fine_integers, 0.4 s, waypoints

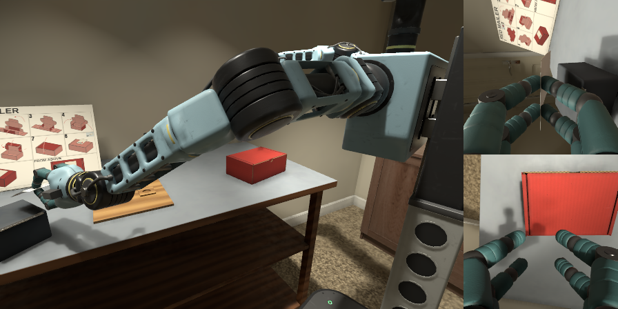R 507 -65 232, 0 0 -100, 1 100 0, 32, tips 18 -24 131, 19 24 131, -19 24 131, -19 -24 131. L 509 705 148, 93 30 -21, -20 -6 -98, 0, tips 18 6 131, 19 -6 131, -19 -6 131, -19 6 130. Base. Camera -123 757 385, 68 -67 -30, -70 -72 2
50731,-6531,23170,-188,-31405,-12,3171,1825,-2398,13068,1857,2393,13108,-1857,2438,13108,-1857,-2382,13113,50862,70456,14785,-15121,11082,-8940,0,1838,562,13077,1857,-565,13130,-1857,-566,13062,-1857,595,13014,0,0,0

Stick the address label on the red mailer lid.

50780,-6493,23143,-183,-31411,-9,3255,1827,-2420,13073,1857,2467,13134,-1857,2476,13115,-1857,-2387,13103,53263,54683,14720,-14520,12265,-9854,23,1839,-410,12639,1857,1140,12281,-1857,909,12277,-1857,-659,12395,0,21,2
